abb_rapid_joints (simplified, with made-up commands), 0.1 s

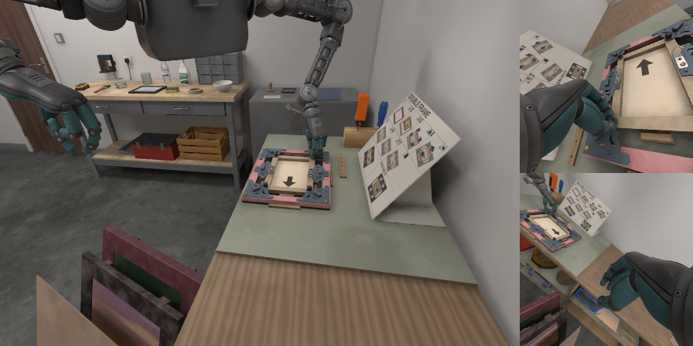R joints 31 111 -48 122 132 -43 -58, 379 -401 1197, 0 0 -100, 57 82 0, 20, tips 15 29 124, 24 65 125, 6 64 125, -10 40 66. L joints 13 84 -85 126 -31 -37 99, 241 314 899, 0 0 -100, -96 26 0, 7, tips 16 -34 124, 24 -56 126, 6 -54 125, -10 -43 56. Torso joints 551. Base. Camera 936 -364 1392, -73 45 -52, 55 84 -5
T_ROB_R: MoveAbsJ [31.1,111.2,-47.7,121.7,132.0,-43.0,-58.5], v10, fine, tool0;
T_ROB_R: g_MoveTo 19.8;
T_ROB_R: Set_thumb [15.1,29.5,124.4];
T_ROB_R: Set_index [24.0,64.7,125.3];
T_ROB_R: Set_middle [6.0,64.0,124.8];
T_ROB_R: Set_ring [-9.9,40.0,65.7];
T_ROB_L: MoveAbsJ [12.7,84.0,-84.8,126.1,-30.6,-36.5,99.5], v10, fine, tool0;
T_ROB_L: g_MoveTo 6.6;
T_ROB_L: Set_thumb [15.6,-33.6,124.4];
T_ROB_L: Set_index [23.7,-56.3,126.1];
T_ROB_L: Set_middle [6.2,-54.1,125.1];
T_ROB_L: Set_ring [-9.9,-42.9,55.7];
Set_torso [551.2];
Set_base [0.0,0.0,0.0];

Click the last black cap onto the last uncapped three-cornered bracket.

T_ROB_R: g_MoveTo 20.0;
T_ROB_R: Set_thumb [14.7,29.8,124.4];
T_ROB_R: Set_index [24.1,64.5,125.5];
T_ROB_R: Set_middle [6.0,63.6,124.9];
T_ROB_R: Set_ring [-9.9,40.2,65.0];
T_ROB_L: MoveAbsJ [12.5,83.2,-84.8,125.2,-31.0,-36.5,99.7], v40, fine, tool0;
T_ROB_L: g_MoveTo 0.0;
T_ROB_L: Set_thumb [17.2,-41.9,122.2];
T_ROB_L: Set_index [22.2,-49.4,123.8];
T_ROB_L: Set_middle [6.1,-52.1,124.1];
T_ROB_L: Set_ring [-10.0,-43.0,55.6];
Set_base [-0.1,0.1,0.0];
